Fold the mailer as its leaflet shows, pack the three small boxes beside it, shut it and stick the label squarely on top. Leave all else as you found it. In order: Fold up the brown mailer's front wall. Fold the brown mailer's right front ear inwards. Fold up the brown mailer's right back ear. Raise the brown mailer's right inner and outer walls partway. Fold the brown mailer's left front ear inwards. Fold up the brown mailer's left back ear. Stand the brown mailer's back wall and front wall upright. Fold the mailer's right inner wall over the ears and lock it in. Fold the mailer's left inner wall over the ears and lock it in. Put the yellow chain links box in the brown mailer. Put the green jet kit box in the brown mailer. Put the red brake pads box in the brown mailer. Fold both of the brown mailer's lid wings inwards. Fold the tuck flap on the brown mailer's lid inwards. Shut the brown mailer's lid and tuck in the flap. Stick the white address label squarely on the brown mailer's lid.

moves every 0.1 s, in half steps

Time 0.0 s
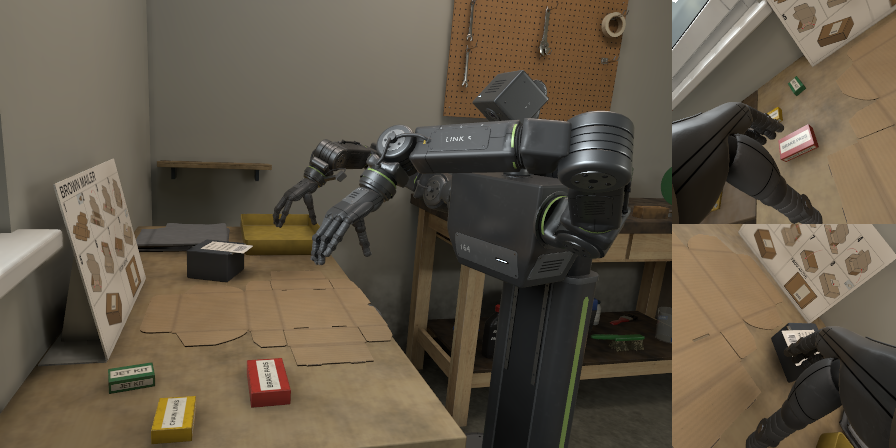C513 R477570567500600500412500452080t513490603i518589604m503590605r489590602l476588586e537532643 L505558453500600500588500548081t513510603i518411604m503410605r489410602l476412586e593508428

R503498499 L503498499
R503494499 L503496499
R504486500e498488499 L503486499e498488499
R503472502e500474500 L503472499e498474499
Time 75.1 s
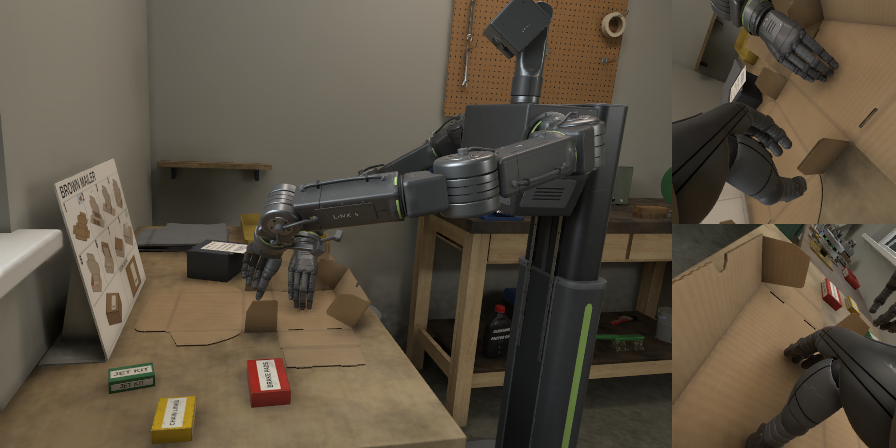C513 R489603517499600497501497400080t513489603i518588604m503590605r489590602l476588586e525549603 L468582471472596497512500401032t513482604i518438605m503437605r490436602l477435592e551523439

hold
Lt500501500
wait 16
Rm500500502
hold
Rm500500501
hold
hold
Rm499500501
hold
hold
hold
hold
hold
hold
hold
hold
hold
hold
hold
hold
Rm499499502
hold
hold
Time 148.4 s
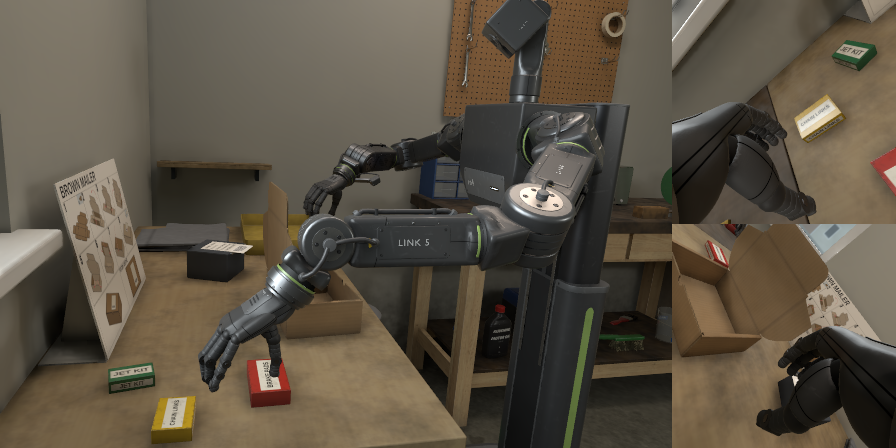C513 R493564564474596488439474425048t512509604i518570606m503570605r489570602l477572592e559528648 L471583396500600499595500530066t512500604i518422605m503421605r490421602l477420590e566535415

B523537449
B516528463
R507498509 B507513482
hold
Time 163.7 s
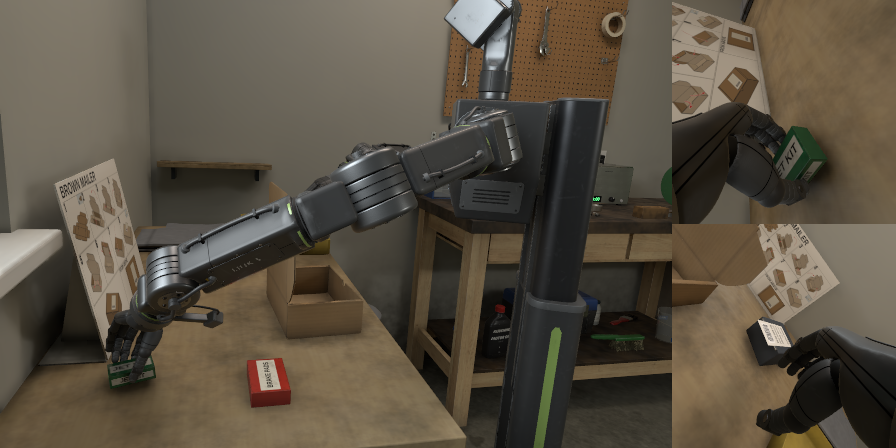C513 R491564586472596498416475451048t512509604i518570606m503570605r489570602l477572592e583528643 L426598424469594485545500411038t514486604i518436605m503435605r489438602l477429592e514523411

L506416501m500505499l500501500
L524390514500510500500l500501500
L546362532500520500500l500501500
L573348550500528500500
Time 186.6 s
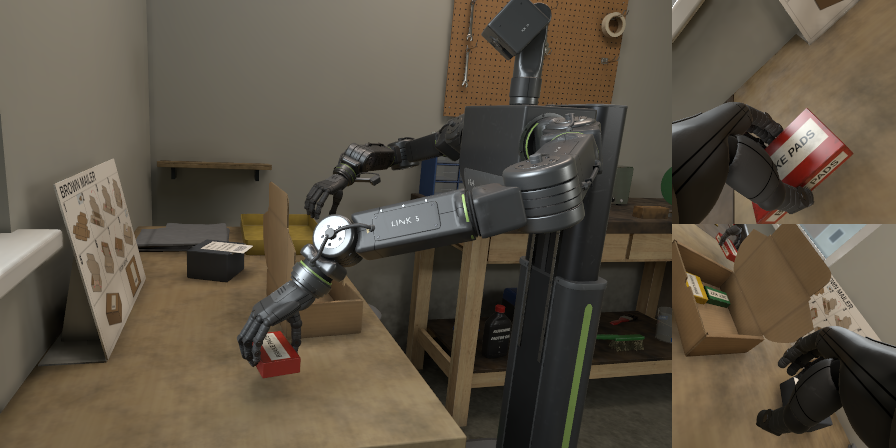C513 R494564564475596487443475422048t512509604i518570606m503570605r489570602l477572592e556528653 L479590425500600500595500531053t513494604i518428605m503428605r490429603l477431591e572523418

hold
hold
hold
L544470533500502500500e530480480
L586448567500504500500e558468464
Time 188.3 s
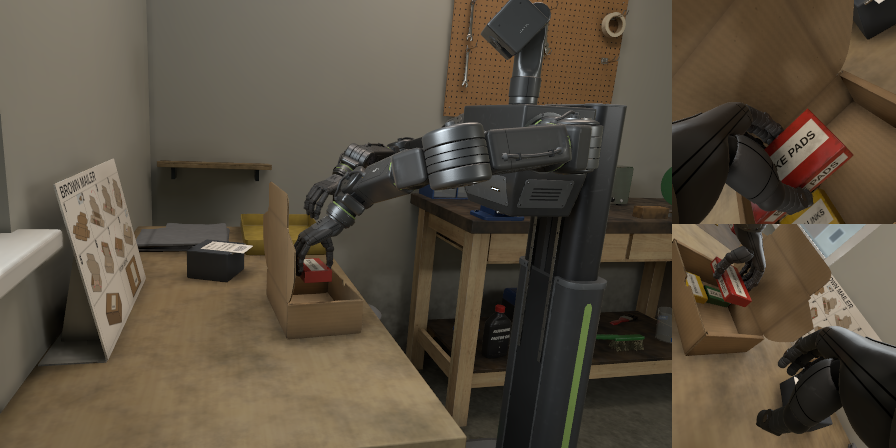C513 R494564564475596487443475422048t512509604i518570606m503570605r489570602l477572592e556528653 L491580500501600500597500523053t512494604i518428605m503429605r489430602l478431591e545513443

L462550561e465536575
L481568528e485546545
L495582509e495552527
L500586500e500552521
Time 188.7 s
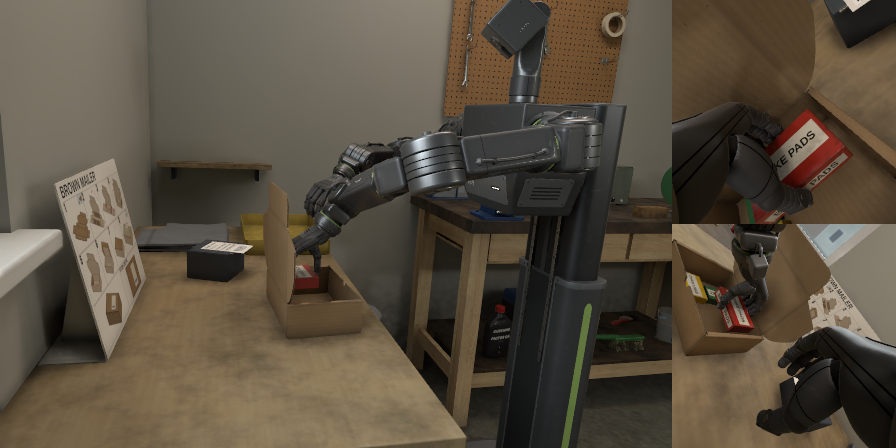C513 R494564564475596487443475422048t512509604i518570606m503570605r489570602l477572592e556527653 L484589511500600500597500523053t512494604i518428605m503429605r489430602l478431591e541519453

L501576498
L502560497t499490500i500505500m500503500l500501500
L504538498t500497500i500502500m500501500r500501500
L504520498t500501500i500499500m500499500r500499500l500499500
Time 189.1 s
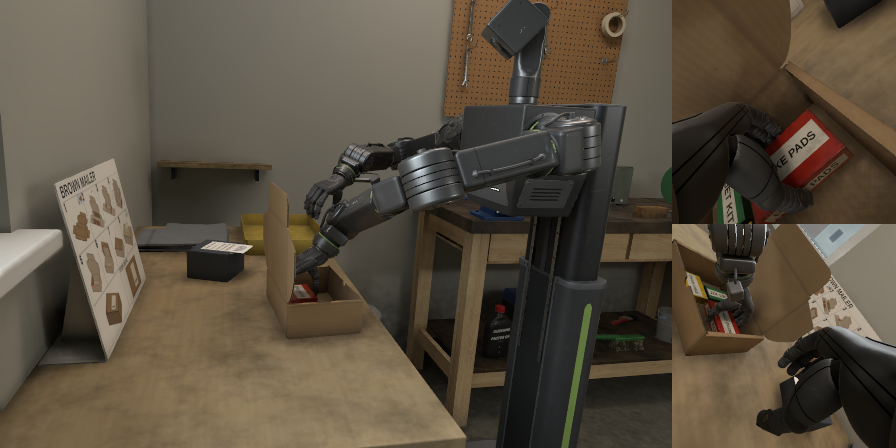C513 R494564565475596487443475422048t512509604i518570606m503570605r489570602l477572592e556528653 L484600511500600500597500523054t512495604i518428605m503429605r489430602l478431591e541525455

Lt500501500i500498500m500498500r500498500l500498500
Lt500501500i500498500m500498500r500497500
Lt500502500i500497500m500497500r500497500l500497500
Lt500504500i500496500m500496500r500496500l501498500
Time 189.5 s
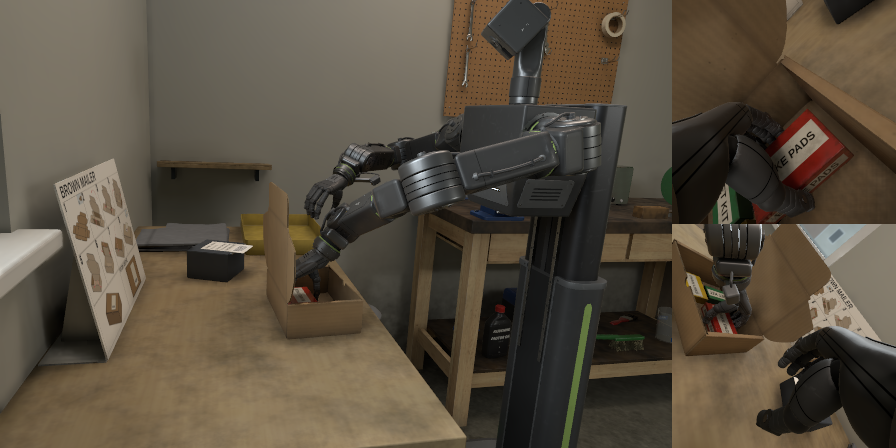C513 R494564565475596487443475422048t512509604i518570606m503570605r489570602l477572592e556528653 L484601511500600500597500523060t513497604i518425605m503425605r489426602l478428591e541526455

Lt500503500i500497500l501498500
Lr500496500l500496500
Lm500499500l499496500
Lt500499500r501498500
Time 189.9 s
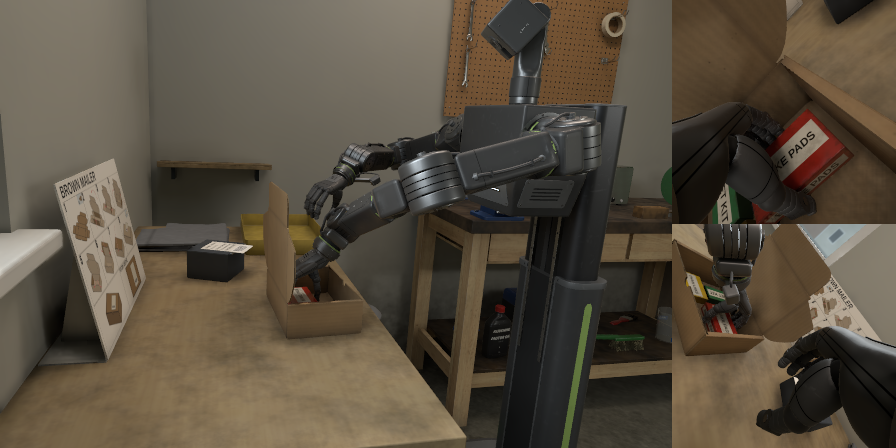C513 R494564564475596487443475422048t512509604i518570606m503570605r489570602l477572592e556528653 L484601511500600500597500523065t513500604i518422605m503423605r489422602l478423591e541526455

Ll499497499
L504498498
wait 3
R477474475496514491500t500503500i500498500m500497500r500497500l500497500 L503468495
R449450452492528479500t500504500m500499500r500495500l500494500 L506438490
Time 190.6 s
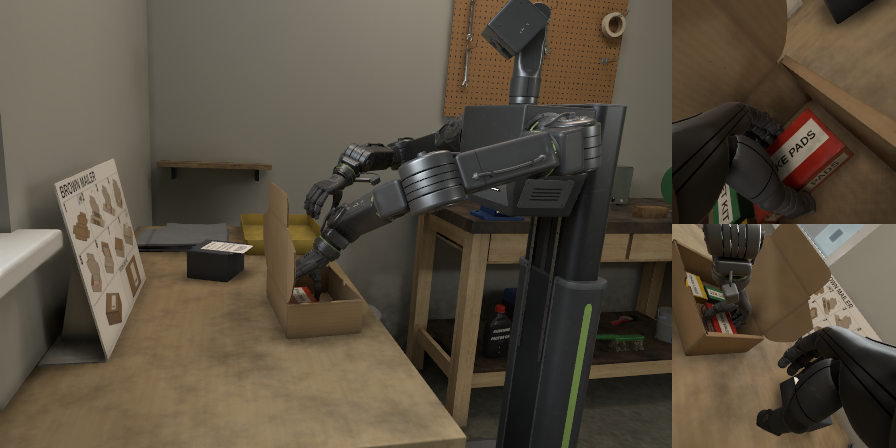C513 R494564564476596487442475423047t512509604i518569606m503569605r489570602l477571592e555528652 L484600511500600500597500523064t513499604i518422605m503423605r490422602l477421590e541526455

R423436425488540470500t501510499i500495499m500497499r500495500l500495500 L511414481e503444467
R408436411486546464500t500504500i500496500m500495500l500497500 L517408471
R404444402486548464500t500504500i500495500m500495500r500496500l500497500e375530366 L522408462
R402450398486548464500t500503500i500495500m500495500r500495500l500495500e379490371 L527410453502500501500t500498500i500502500m500502500r500502500l500502501
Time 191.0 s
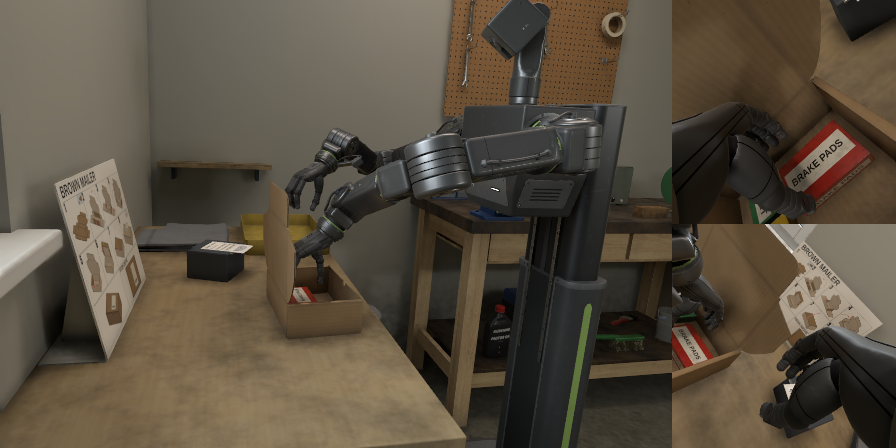C513 R481555552490598484423482439036t513516604i518564605m504564605r489564602l477566592e539538637 L486587507500600500597500523064t513499604i518422605m503423605r490422602l477421590e543517449

R403458397486548464500i500495500m500495500r500495500e387456376 L530414446506498501500t500494500m500501500
R405468398488548465500t500501500i500499500m500499500r500496500l500496500e399436383 L532418438508498502500t500497500i500502500m500502500r500503500
R422486412489542471500t500507499i500497499m500498499e423438402 L532422430511496502500t500498500m500501500r500504500l500503501
R443502432492534479500t500503500i500497500m500497500e449452426 L532428426512496503500t500494500i500504500m500503500r500506500l500506501
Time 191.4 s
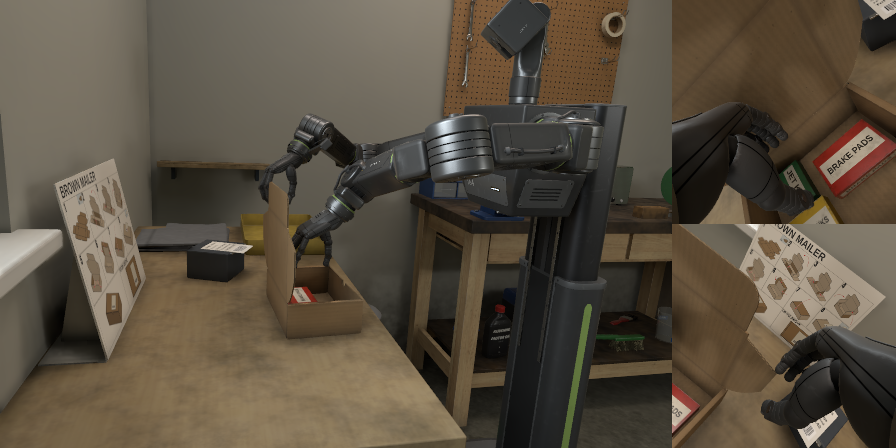C513 R467550537505598479408496460028t513519604i518560605m504561605r489559602l477561592e523531619 L490575499498600504597501524058t513495604i518424605m503425605r490425602l477423591e549510438

R466508459494522487500t500504500i500497500m500498500r500499500e471470455 L529432422512496503500t500496500i500505500m500505500l500504501
Rt499499501i500500501 L528434421512496503500t500495500i500505500m500505500r500505500l500505500
Rt500503500i500499500m500499500 L524438419512496503500t500497500i500505500m500505500
Rt500499500i500500501 L519440416512496503500i500501500m500501500r500504500l500504500
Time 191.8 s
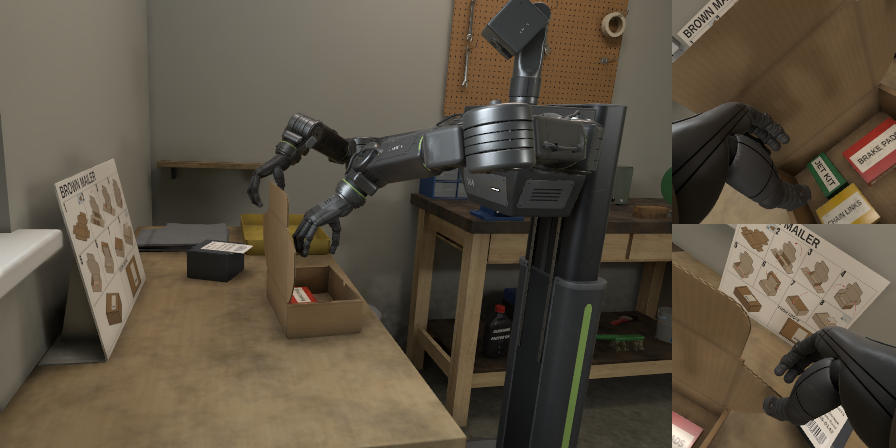C513 R462551532508597476405500469023t513522604i518558605m504559605r489558602l477560592e519527613 L494565487497599510597501526047t513490604i518430605m503430605r490431602l477430592e560505426

Rt500499500i500499500 L514444413512496503500t500493500i500503500m500501500r500504500l500503500
L506446411512496503500t500496500i500505500m500505500r500504500l500504500
Ri500500499 L495448409512496503500t500496500r500504500l500504500
L483450411511496504500t500496500i500505500m500505500r500505500l500504500e559484467
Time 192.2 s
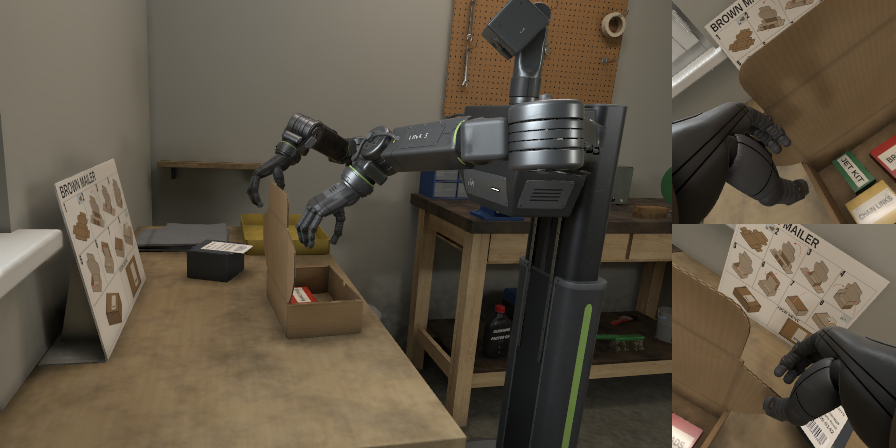C513 R462551532508597475405500469023t513521604i518557605m504558605r489558602l477560592e519527613 L495556474495598517596500528038t513485604i518435605m503434605r490436602l477435592e572503417

L467456418511496504500i500505500m500505500r500505500l500504500
L452464428511496504500t500496500i500505500m500505500r500504500l500504500
L451482448510496503500t500497500i500504500m500505500
L455498469t500496500m500501500
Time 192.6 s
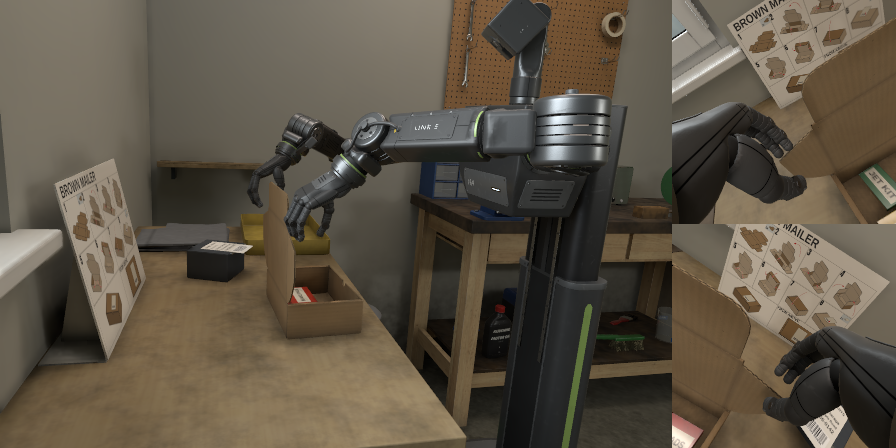C513 R462551532508597475405500469024t513521604i518558605m504558605r489558602l477560592e519527613 L489551462493597523596500530028t513481604i518441605m503440605r490441602l477439592e577502415

L471506486503498502500t500499500m500502500r500501500
Lt500497500i500502500
Lt499500500i500501500
hold
